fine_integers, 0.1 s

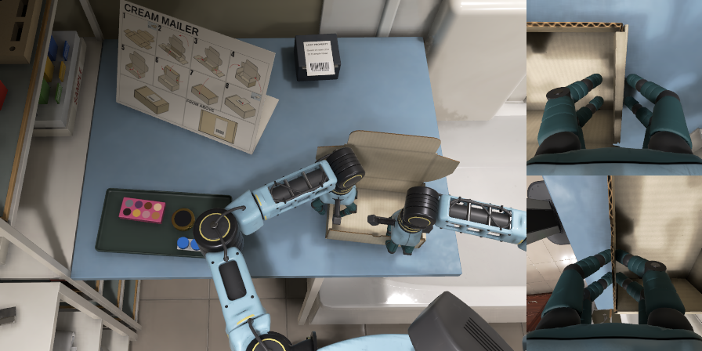R 397 -64 906, -1 0 -100, 100 -8 -1, 0, tips 19 -6 130, 19 6 130, -19 7 130, -19 -6 130. L 482 91 905, 0 0 -100, 7 100 0, 31, tips 18 24 131, 19 -24 131, -19 -24 131, -19 23 131. Base. Camera -14 242 2159, 41 2 -91, 5 -100 0
39736,-6434,90570,-23003,-21233,141,0,1891,-639,12979,1857,624,13031,-1857,690,12957,-1857,-563,13029,48191,9119,90530,-1076,-31387,-48,3130,1835,2393,13118,1857,-2357,13080,-1857,-2372,13096,-1857,2338,13079,0,0,0

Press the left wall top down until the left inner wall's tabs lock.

39751,-6422,90316,-22945,-21252,175,0,1890,1266,11941,1857,-2498,10890,-1857,-2091,11083,-1857,2489,10848,48242,9220,91420,-1074,-31385,-49,3137,1837,2386,13121,1857,-2370,13075,-1857,-2311,13088,-1857,2336,13108,-3,5,4
